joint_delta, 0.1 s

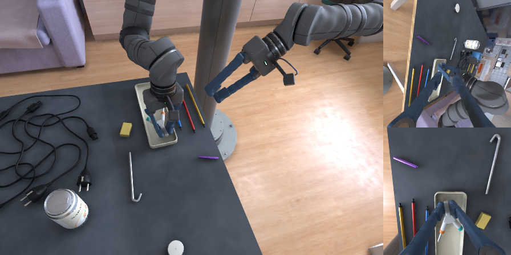R joints 16 17 -10 107 136 153 111, 481 -275 34, 8 -1 -100, 33 -94 4, 12. L joints 67 25 -83 107 -126 52 -101, 484 -138 188, 15 -74 -66, 15 -64 75, 30. Camera 891 -301 608, -58 16 -80, 16 98 8

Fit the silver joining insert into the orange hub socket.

R494489508495498485500488 L500500500500500500500499
